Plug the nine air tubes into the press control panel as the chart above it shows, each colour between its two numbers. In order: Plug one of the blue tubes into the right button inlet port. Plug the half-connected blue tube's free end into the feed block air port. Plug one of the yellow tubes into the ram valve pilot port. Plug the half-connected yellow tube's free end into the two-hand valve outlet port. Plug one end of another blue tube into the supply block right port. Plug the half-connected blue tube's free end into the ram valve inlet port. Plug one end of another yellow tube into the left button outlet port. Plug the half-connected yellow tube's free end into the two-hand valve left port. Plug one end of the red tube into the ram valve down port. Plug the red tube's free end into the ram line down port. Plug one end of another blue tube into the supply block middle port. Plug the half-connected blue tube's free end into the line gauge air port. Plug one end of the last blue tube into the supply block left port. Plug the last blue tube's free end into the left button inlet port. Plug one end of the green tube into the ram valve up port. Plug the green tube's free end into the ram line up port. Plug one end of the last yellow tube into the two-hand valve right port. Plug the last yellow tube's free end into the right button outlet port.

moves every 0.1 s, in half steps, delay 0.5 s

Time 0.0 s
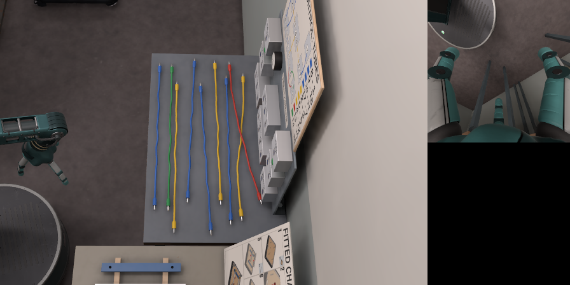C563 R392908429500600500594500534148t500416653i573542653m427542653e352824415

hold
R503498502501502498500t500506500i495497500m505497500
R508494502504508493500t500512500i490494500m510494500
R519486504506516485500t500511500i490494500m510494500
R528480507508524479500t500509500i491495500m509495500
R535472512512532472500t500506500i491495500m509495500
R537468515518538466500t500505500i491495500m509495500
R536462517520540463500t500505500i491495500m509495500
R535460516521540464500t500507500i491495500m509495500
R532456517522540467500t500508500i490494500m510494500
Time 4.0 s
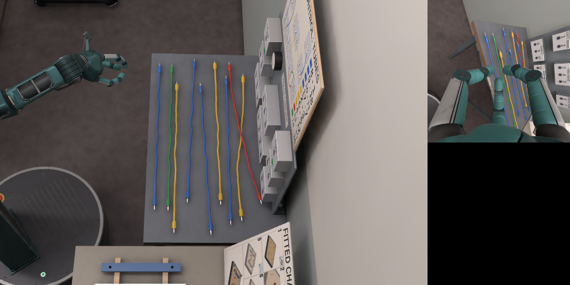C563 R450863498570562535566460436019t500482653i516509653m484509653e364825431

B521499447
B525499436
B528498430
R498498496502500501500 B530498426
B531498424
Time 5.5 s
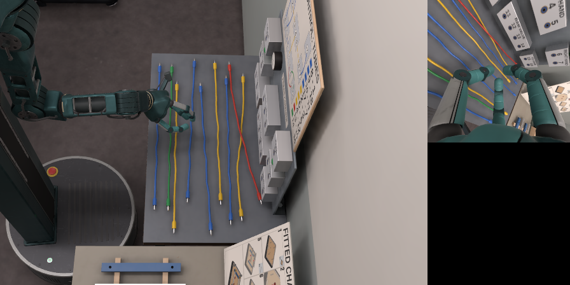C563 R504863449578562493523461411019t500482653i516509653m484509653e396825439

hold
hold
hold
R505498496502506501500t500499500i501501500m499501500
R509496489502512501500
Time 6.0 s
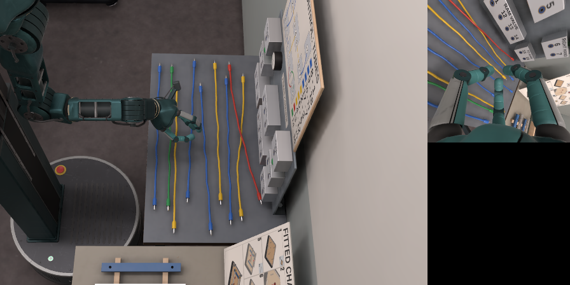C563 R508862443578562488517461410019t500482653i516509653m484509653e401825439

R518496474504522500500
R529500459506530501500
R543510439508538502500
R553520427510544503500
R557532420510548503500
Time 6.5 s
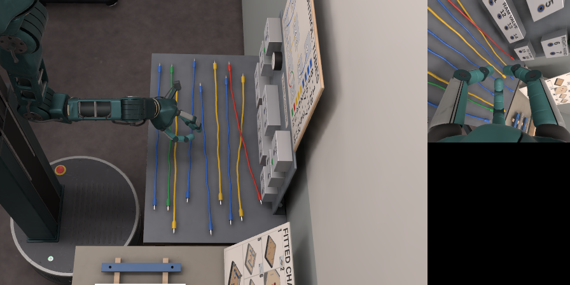C563 R508862442577562486514462409021t500481653i516509653m484509653e401825439

R558540418510546503500
R559548416508544502500
R558554418508544502500
R551558426508540502500
R545560436508536502500
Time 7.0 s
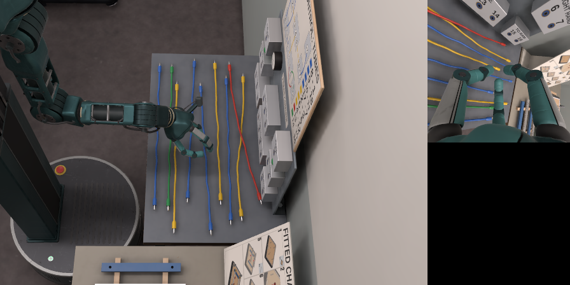C563 R520866424566566464480469407022t500481653i517510653m483510653e413826438

R535556449506530501500
R526548464504522500500
R515536479503514499500
R507522488502508501500
R502510497
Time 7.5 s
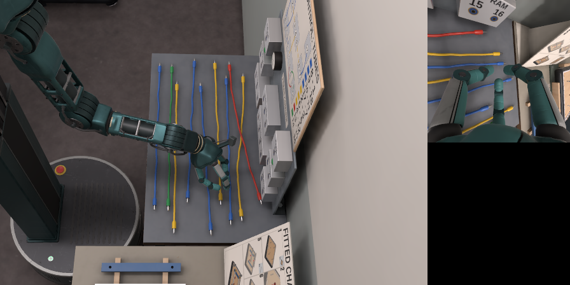C563 R533879404548570448449474418022t500481653i517510653m483510653e431824434

hold
hold
R500500500
R501502498
R503510495498502499500
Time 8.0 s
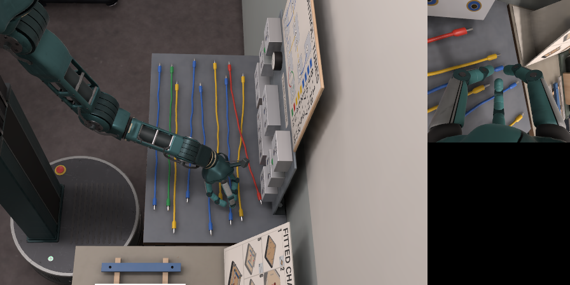C563 R538889397539573443437476426022t500481653i517510653m483510653e445819430

R508518491
R509528489498502499500
R507532488
R505526491
R502516497
R500508500
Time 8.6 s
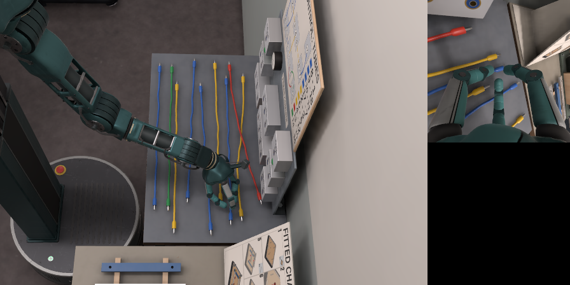C563 R539891396539572443436476427022t500481653i517510653m483510653e446818430

hold
hold
hold
R500502500t500503500i497498500m501499501
R499504502t500505500i495497500m504498501
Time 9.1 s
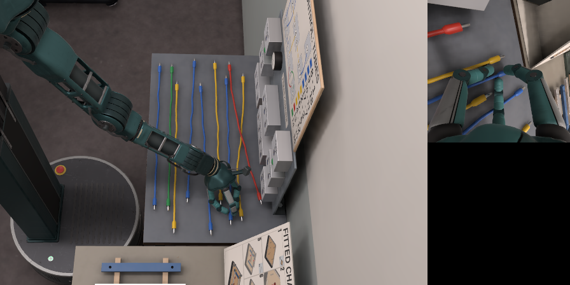C563 R540897394539571442436476428021t500481653i517510653m484509652e454813427

R499504502t500505500
R500504504t500505500i495497500m504498500
R501504503t500505500i495497500m504498500
R501506503t500505500i495497500m504498500
Rt500506499i495497499m504498500
R498504503t500503499m505497500
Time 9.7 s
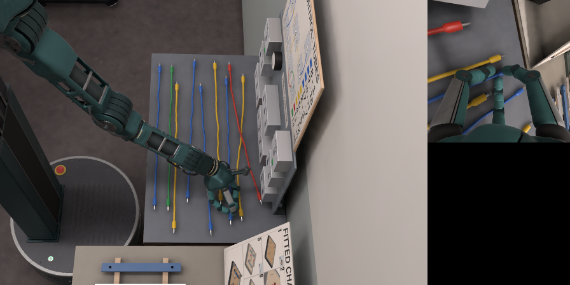C563 R540898394539572442436476427012t500485653i513507653m488507652e455813427

R499502502t500502499i499499499
R499496502t500504498i497498498m503498498
R497482501500496500500t500509496i491495495m509495494
R497466501498490499500t500510496i491495495m510494494
R495450501497482498500t500510495i491495495m511494493
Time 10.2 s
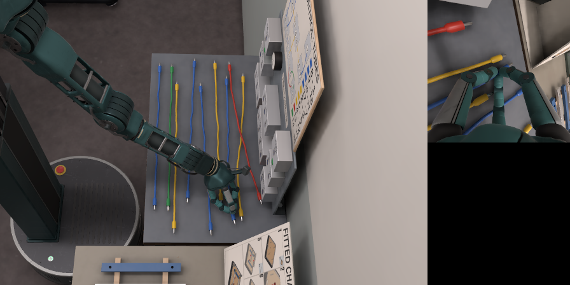C563 R540898395539571442435476428004t500489654i508505653m491505653e456812427

R493434503495472497500t500510495i491495495m512493493
R491422507494462499500t500511494i490494494m513493492
R490416508492454498500t500512494i489494493m514492491
R493416508492450498500t500513493i488493492m515491490
R495418509492448498500i487493492m516491490
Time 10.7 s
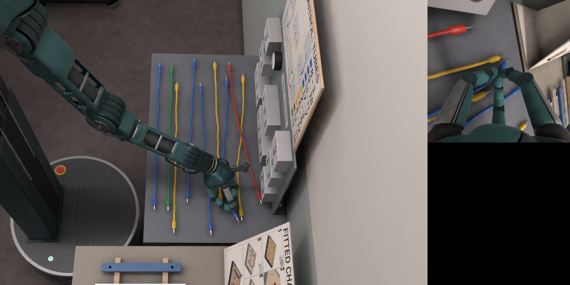C563 R539891395543571444441475423000t500490653i505503652m492504653e446818429

R497422510490448497500t500514493i486492491m517490489
R500430512490448497500t500515492i486492490m518490488
R510438511492448498500t500516491i485491489m519489487
R518444508492448498500i484491488m520489486
R524458507492454498500t500517490i483490487m521488485
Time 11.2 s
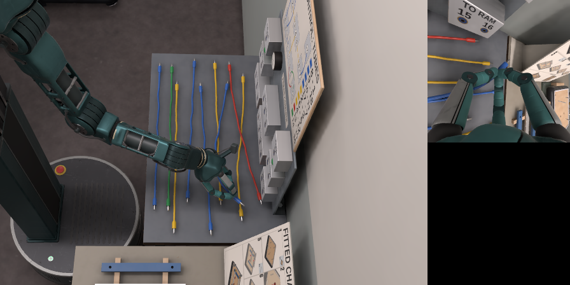C563 R538869398565566463477470407000t500490653i504502651m492504653e435822428

R527472505494460499500t500518489i482490486m522487484
R526484504497472498500t500519489i481489486m523487483
R519492504498482499500t500517490i483490488m521488485
R508496502
hold
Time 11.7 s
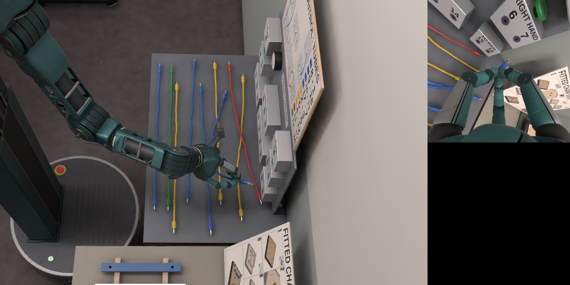C563 R540854402577562489517463408000t500491653i504502651m493504653e439820423

R500500500
hold
hold
hold
hold
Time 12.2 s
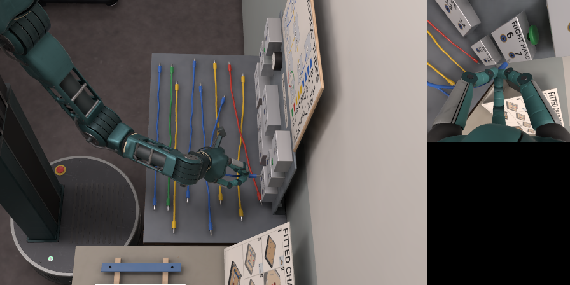C563 R544851403579562503533461414000t500491653i504502651m493504653e447815418

hold
hold
hold
hold
hold
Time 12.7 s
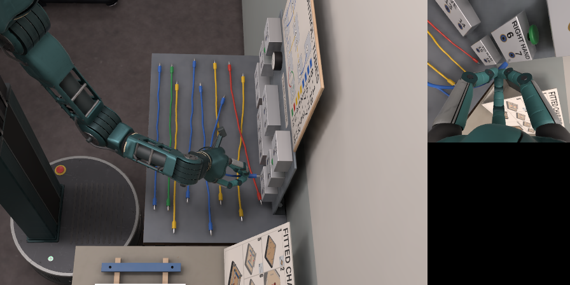C563 R545851403579562502533461414000t500491653i504502651m493504653e447815418

hold
hold
hold
hold
hold
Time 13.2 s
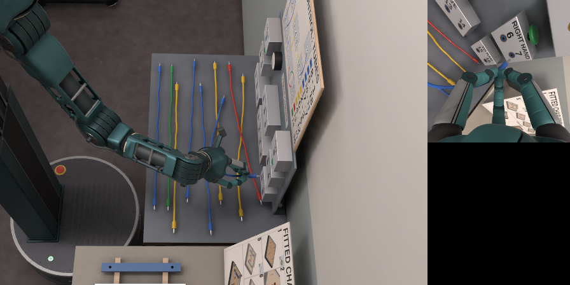C563 R544851403579562502533461414000t500491653i504502651m493504653e447815418

R506502501
R512504503
R518504501
R520504502499498502500
R521500501500498504500
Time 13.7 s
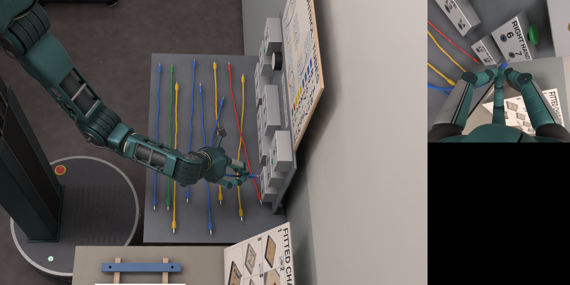C563 R544851403579562502533461414000t500491653i504502651m493504653e447815418

R517494499500498507500
R515490498499496509500
R515492498500494507500
R519496500501496491500t500518490i481489486m522487484
R522498499501500475500t500522487i478487482m526485480
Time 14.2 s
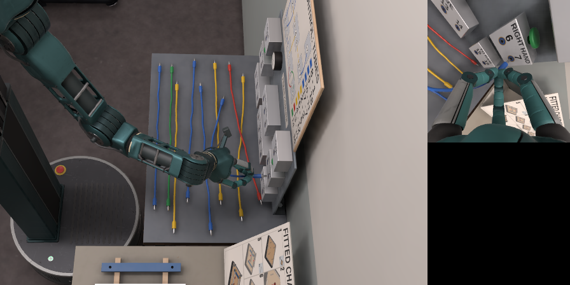C563 R548852403578562503534461415000t500491653i504502651m493504653e450813417

R523502500500500472500t500524484i474485478m529483475
R528498500501500475500t500527482i471483474m533481471
R530498501501500482500t500529480i469482471m534480468
R530500501501500491500t500527482i471483474m532481471
R528496500t500525484i473484476m531482474
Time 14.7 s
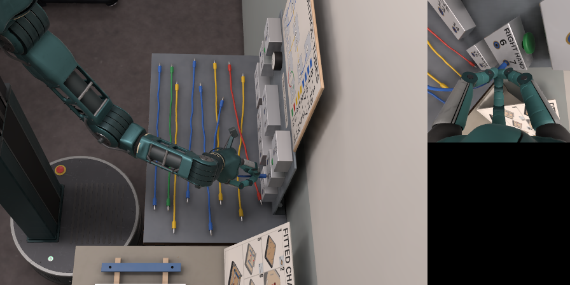C563 R552851403580560505536461415000t500491653i504502651m493504653e455810415

R525494501t500521487i477487481m527485479
R515496502499500495500t500518490i481489486m522487484
R502498501t500516491i483490488m520488486
R494500499t500515491i484491488
R488502500t500515492i484491489m519489487
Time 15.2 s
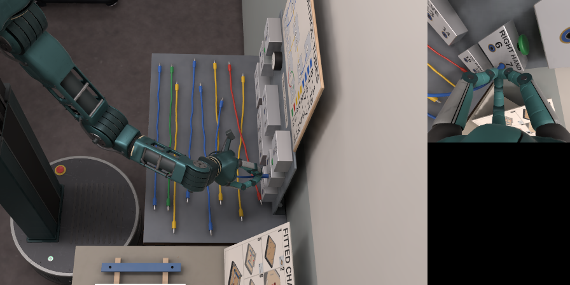C563 R554851403586551506531458415000t500492652i503502651m493504652e453811415

R490502501t500516491i483490488m520489486
R493500500i482490487m521488485
R494500499t500517490i481489486m522487484
Rt500518489i480489485m523487483
Rt500519488i479488484m524486482
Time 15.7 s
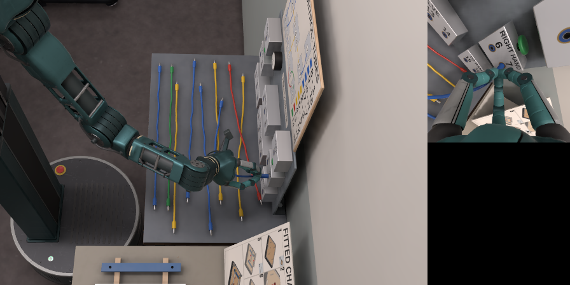C563 R553851403587550506531457415000t500492652i504502651m493504652e450813416

Ri478488483m524486481
Rt500520487i478487482m525485480
Rt500521487i477487481m526485479e497514501
Rt500522486i476486480m527484478e497522501
R494498499i475486479m528484477e497526501
Rt500523485i474485478m529483476e498526499
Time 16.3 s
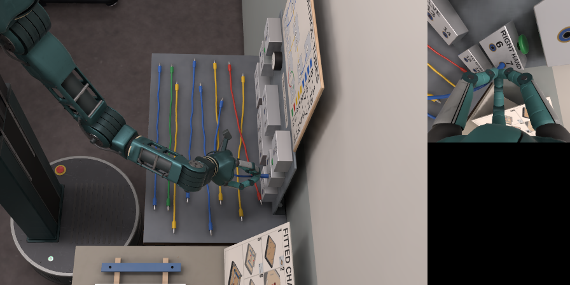C563 R553851403587549506530456415000t500492652i504502651m493504652e450813416

Rt500524484i474485477m529483475e500530500
Ri473484476m530483474e500534500
Rt500525483i472484475m531482473e501536498
Rt500526482i471483474m532482472e504538498
Ri471483473m532481470e504540498
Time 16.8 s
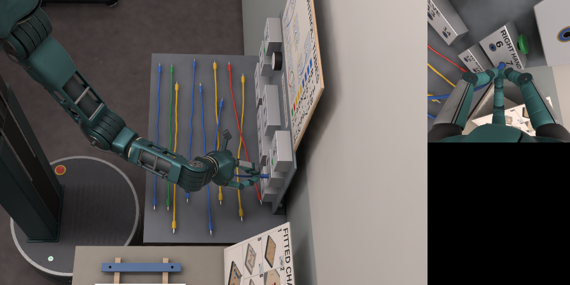C563 R553851403587549506530457415000t500492652i504502651m493504652e450817416

Rt500527481i470483472m533481469e505538496
Rt500528480i469482471m534481468e507536497
Rt500528479i469482470m534480467e508536495
Rt500529479i468481469m535480466e508536495
Rt500530478i467481468m536479465e508534495
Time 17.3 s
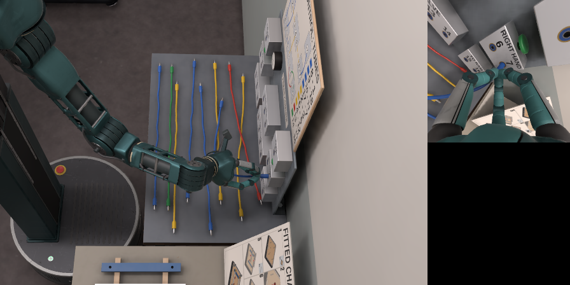C563 R553851403587549506530456415000t500492652i504502651m494504652e451826416

Rt500530477i467481466m536479463e509532493
Rt500531476i466480465m537479462e509532493
Re508528495
Re508522495
R493500500e505518496
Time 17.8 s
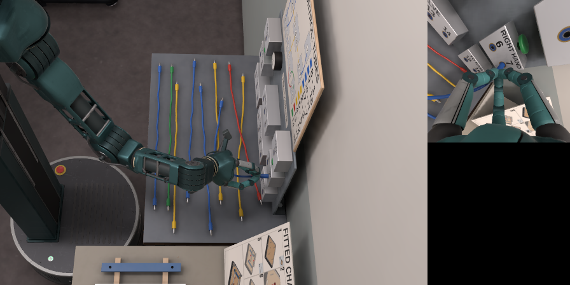C563 R553851403587549506530457415000t500493652i504502651m494504652e453835415

Re504514498
hold
Re501506498
hold
hold
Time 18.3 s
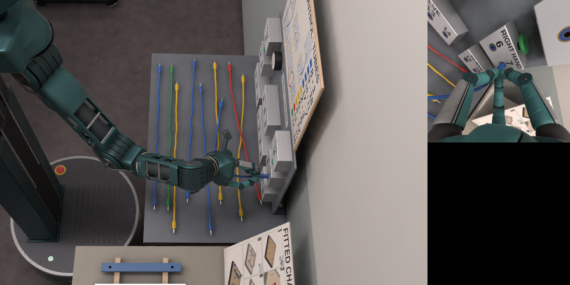C563 R553851403587549506530457415000t500493652i504502650m494504652e456843413

hold
hold
R496500500t500529478i467481467m536479464
R498500499t500518487i479488481m524486479
Rt500499497i500500497m503498495
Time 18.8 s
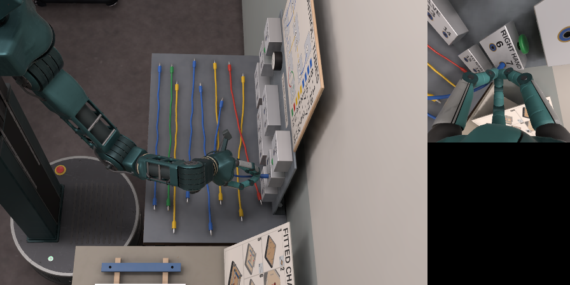C563 R553851403587549506530457415000t500493652i504502650m494504652e457845413

R497500501t500488500i513508502m490506500
R496498500t500487501i513508503m488507501
R493492500t500488502
R491480504500502500500t500496501m495503501
R486470512500504500500
R481466533497506501500t500502500
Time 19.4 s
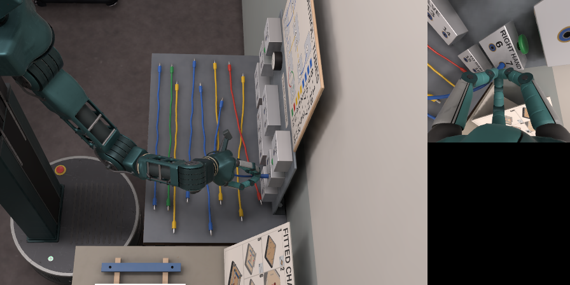C563 R553851403587549506530457415000t500491651i504503650m493504652e457845413

R477466554495506501500
R474482575496502502500m501500500
R472504590498496503500
R471530597497488505500
R470550594499480506500
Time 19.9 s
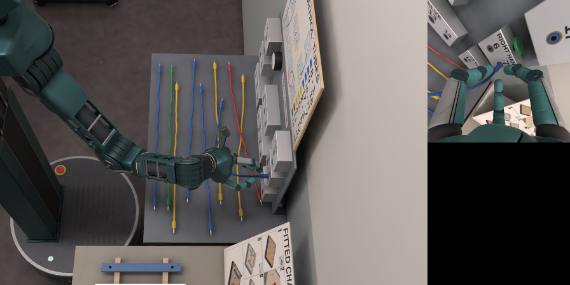C563 R551846404587549505529457415025t500478653i517510653m482510652e457845413

R469564591500472507500
R470570587500468507500
R472574586499464506500
R475576585499462506500
R477574586499462509500
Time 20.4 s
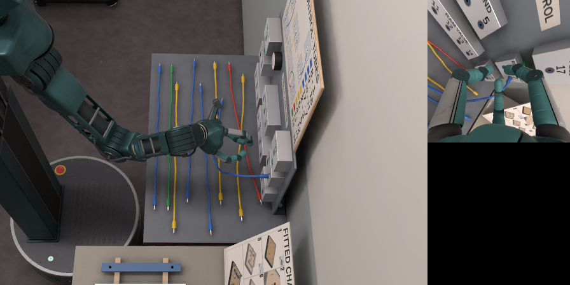C563 R544845424585552504532454417024t500480652i517510653m482510652e453850423

R478574587499460509500
R478574587498458508500
R481572587498456508500
R486564578498460508500
R490556564499464506500
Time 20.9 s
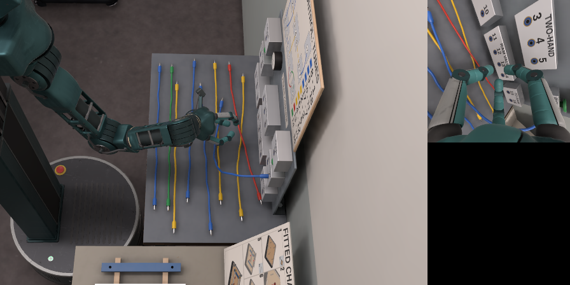C563 R535866452576558531560457433023t500480652i517510653m483510652e444856433

R494540545498474503500
R497524528499484502500
R497510512499492502500
R499502502
R501500498
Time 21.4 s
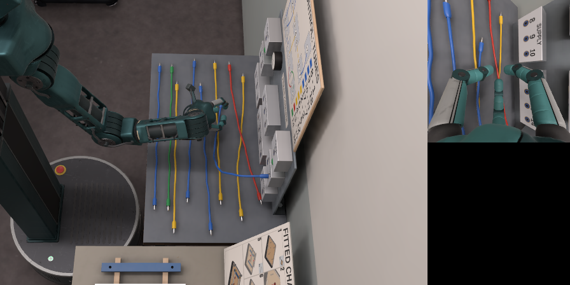C563 R530884473557563553582460459023t500480652i517510653m483510652e447855437

hold
R502500501t500502500i498499500m502499500
R504504509t500504498i494497497m506497497
R506508517t500502500i498499500m502499500
R511514528t500505498i494496497m506497497
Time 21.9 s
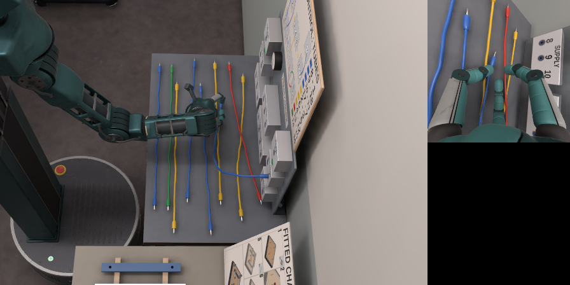C563 R529890480548564560588462471023t500480652i517510653m483510652e451853439

R514518536t500499501i501501501m499501501
R511520532
R509520524
R510516511
R512510500
R517506494
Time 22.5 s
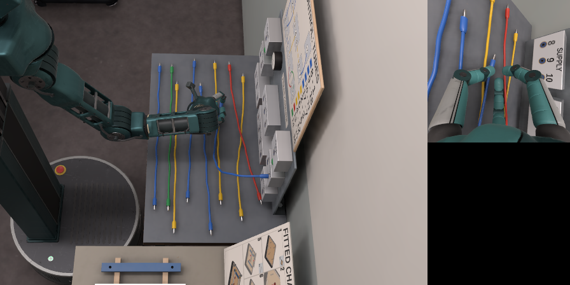C563 R530892484548564560588462471015t500484652i513508651m486508651e453852441

R520506493
R523504493
R522500487
R514500480
R505502475
